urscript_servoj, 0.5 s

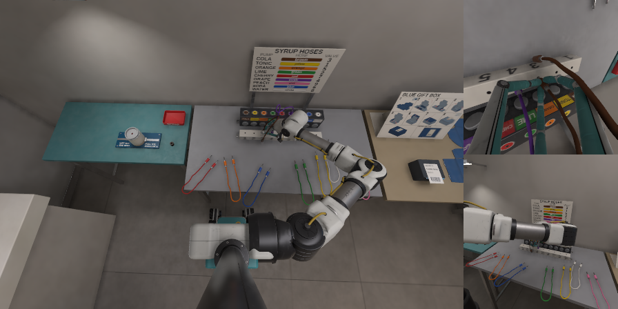R joints 66 57 -87 103 78 -48 -7, 614 -207 74, 26 40 -88, 54 69 48, 7, tips 0 -4 197, 11 6 199, -11 6 199. Torso joints 494. Base. Head 0 68. Camera 33 -10 1144, 37 0 -93, 0 -100 0
servoj([1.1434, 0.9946, -1.5269, 1.8009, 1.3572, -0.8314, -0.1228])
rq_move(245)
set_thumb([0.000, -0.004, 0.197])
set_index([0.011, 0.006, 0.199])
set_middle([-0.011, 0.006, 0.199])
set_torso([0.494])
set_base([0.000, 0.000, 0.0000])
set_head([0.0011, 1.1862])

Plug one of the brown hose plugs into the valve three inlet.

servoj([1.1646, 0.9670, -1.5359, 1.7881, 1.3484, -0.8873, -0.0979])
rq_move(255)
set_thumb([0.000, -0.006, 0.197])
set_index([0.003, 0.002, 0.196])
set_middle([-0.003, 0.002, 0.196])
